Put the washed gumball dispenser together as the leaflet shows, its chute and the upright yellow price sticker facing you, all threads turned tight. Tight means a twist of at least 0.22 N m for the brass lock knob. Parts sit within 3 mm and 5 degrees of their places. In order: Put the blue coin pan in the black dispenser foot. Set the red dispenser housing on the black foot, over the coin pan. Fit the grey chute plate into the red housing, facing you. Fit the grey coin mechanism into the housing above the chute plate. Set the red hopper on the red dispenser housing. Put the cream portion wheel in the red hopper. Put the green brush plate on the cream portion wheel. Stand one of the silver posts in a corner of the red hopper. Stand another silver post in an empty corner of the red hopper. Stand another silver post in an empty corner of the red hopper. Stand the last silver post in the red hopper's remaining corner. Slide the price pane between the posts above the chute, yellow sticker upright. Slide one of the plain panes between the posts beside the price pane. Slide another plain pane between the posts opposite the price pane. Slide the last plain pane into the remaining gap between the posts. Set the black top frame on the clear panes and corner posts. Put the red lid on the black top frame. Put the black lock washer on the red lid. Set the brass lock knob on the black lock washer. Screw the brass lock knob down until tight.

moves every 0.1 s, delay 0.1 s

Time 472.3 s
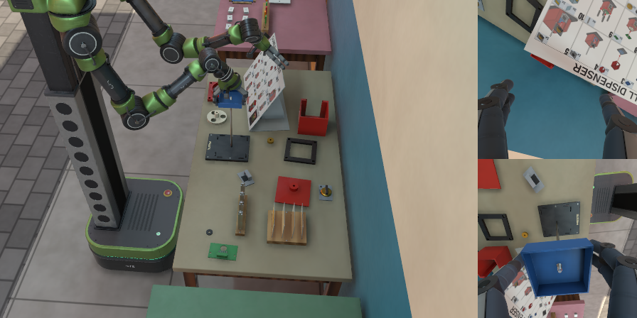C547 R495807612501599516400499508089t500447645i512553647m488553646e405791578 L545798673565576503468523592126t500575645i512426647m488426647e435782670

hold
R499502501
R499500500499500501500
hold
R499502499
R499504499
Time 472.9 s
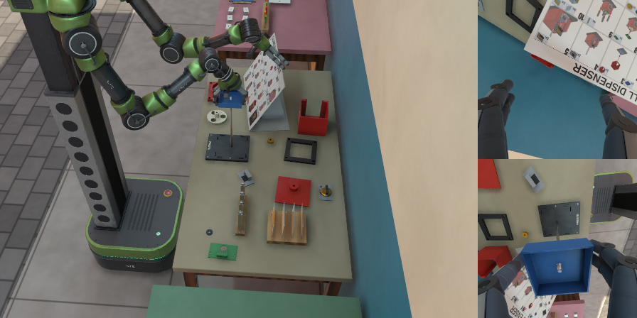C547 R495807612500599515400499508089t500447645i512553647m488553646e405791578 L545798673565576503468523592126t500575645i512426647m488426647e435782670

hold
hold
R499503500
hold
hold
R499502499
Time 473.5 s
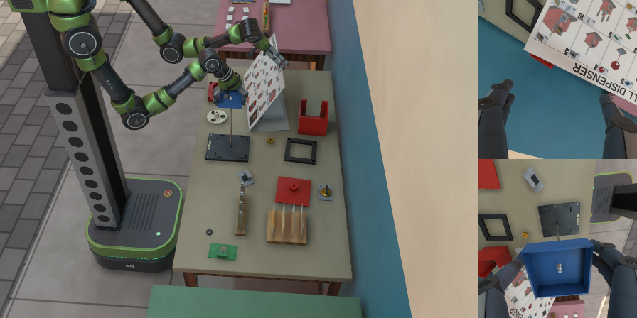C547 R495807612500599515400499508089t500447645i512553647m488554646e405791578 L545798673565576503468523592126t500575645i512426647m488426647e435782670

R499502498
R500502498
R501502499
R501499501
R500499502
R499499502
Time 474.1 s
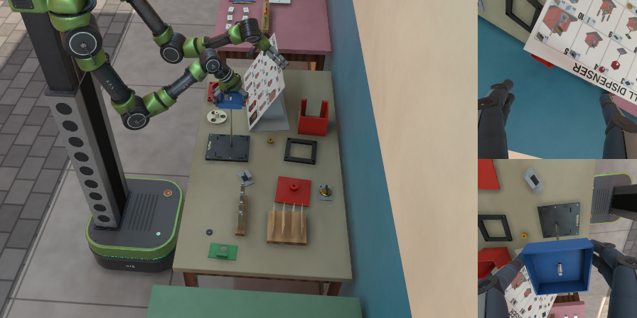C547 R495808612500599515400498507089t500447645i512554647m488554646e405791578 L545798673565576503468523592126t500575645i512426647m488426647e435782670

R498499502
R497499500
R497499498500500500500
R498499497t500538495i500469497m500469497
R500499497
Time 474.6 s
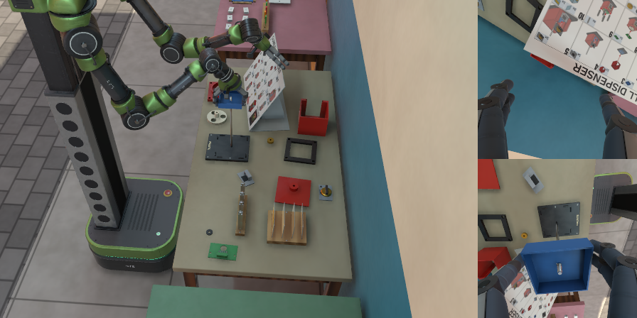C547 R495808612500599515400499507089t500447645i512553647m488553646e405791578 L545798673565576503468523592126t500575645i512426647m488426647e435782670

R501499498
R502499499
R500499500
R499499500
hold
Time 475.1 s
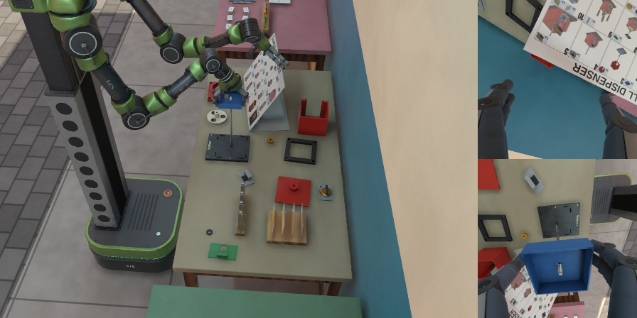C547 R495808612499599515400498507090t500447645i512554646m488554646e405791578 L545798673565576503468523592126t500575645i512426647m488426647e435782670

hold
R498501500
R498503501
R498504501500501499500
hold
hold
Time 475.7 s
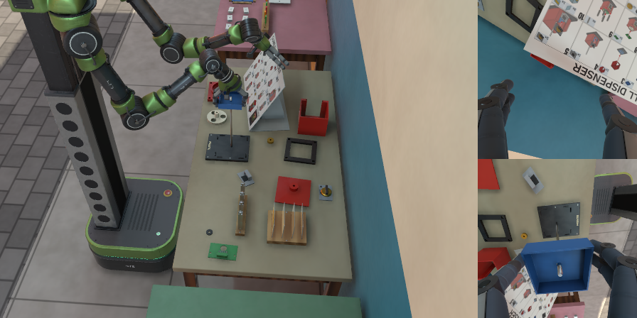C547 R495809612500599515400499508090t500447645i512554646m488554646e405791578 L545798673565576503468523592126t500575645i512426647m488426647e435782670

hold
hold
R499504500
R499509500
R498516500
R498522499
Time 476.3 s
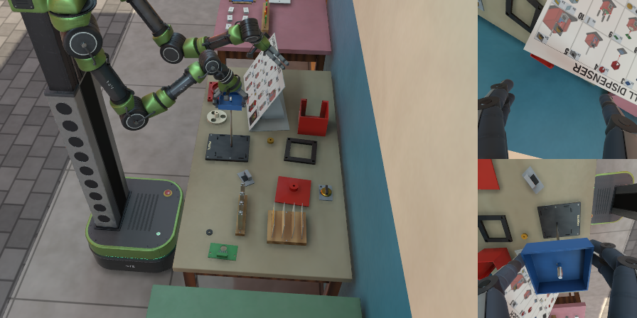C547 R495810612500599515400499508090t500447645i512554646m488554646e404791578 L545798673565576503468523592126t500575645i512426647m488426647e435782670

R498533499
R499544499
R499551500
R499554500
R498555500
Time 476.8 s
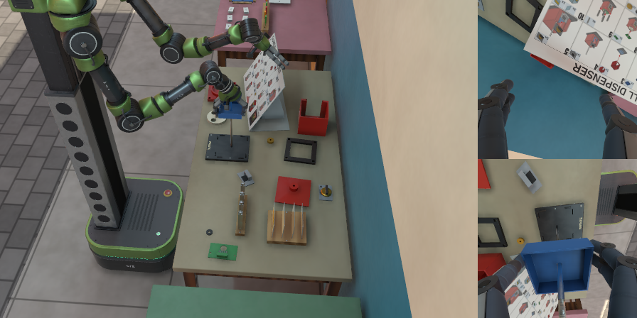C547 R495824612500599514400499508089t500447645i512554646m488554646e400792576 L545798673565576503468523592126t500575645i512426647m488426647e435782670

R498556499
R498555499501499499500
R498555499
R498555500
R499555500
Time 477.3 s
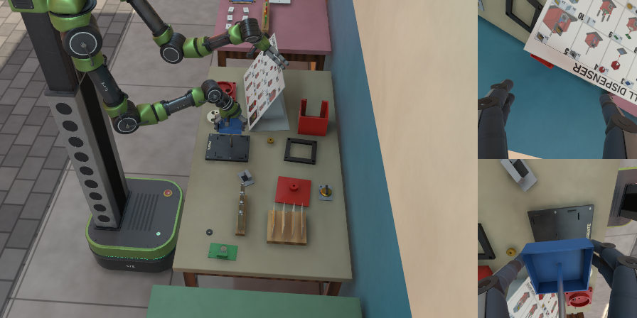C547 R495846612500599515400499507089t500447645i512554646m488554646e396793575 L545798673565576503468523592126t500575645i512426647m488426647e435782670

R499555500
R499554499
R498546499
R498536499
R499524500
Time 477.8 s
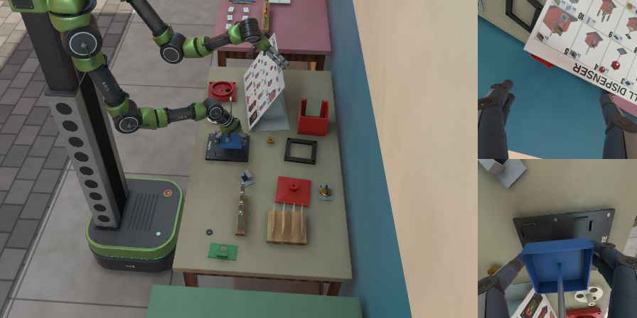C547 R495867612500599515400499507089t500447645i512554646m488554646e398793575 L545798673565576503468523592126t500575645i512426647m488426647e435782670

R499517500
R499511500
R499507500
hold
R499501500
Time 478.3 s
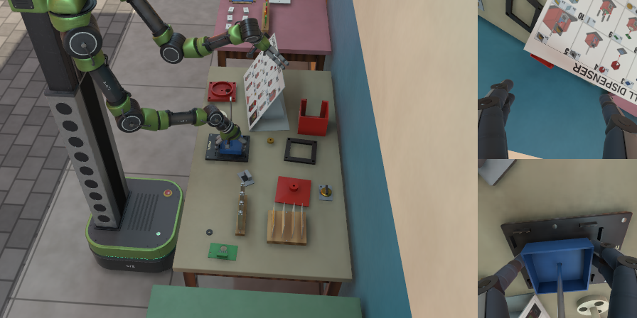C547 R495875612500599515400499507089t500447645i512554646m488554646e400792576 L545798673565576503468523592126t500575645i512426647m488426647e435782670

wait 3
Rt500529498i500476499m500476499
Rt500510501i500492501m500492501
Rt500499500i500501500m500501500
Rt500498500i500502500m500502500
Rt500497500i500503500m500503500
Rt500497500i500504500m500504500
Rt500488500i500510500m500510500
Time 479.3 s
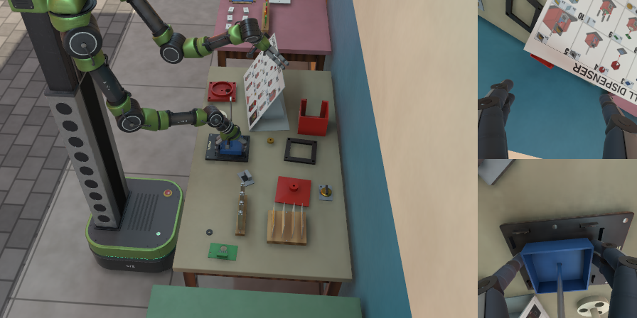C547 R495875612501599515400499507096t500444645i512557646m488557646e400792576 L545798673565576503468523592126t500575645i512426647m488426647e435782670

Rt500491500i500507500m500507500
Ri500504500m500504500
Rt500499500
R499498499
R498492497i500503499
R498484494i500504499
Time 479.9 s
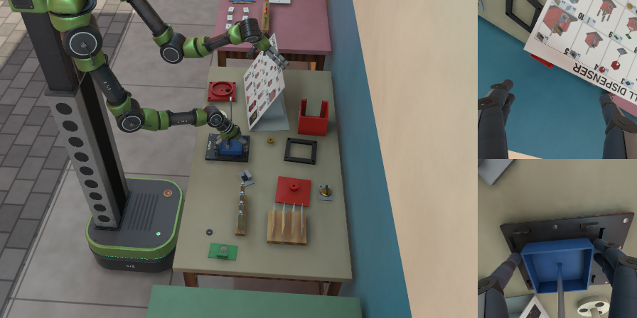C547 R495875612501599515400499507112t500434645i512562647m488564646e400792576 L545798673565576503468523592126t500575645i512426647m488426647e435782670

R498475490
R499470488i500501500
R499474489i500499500
R499483493
hold
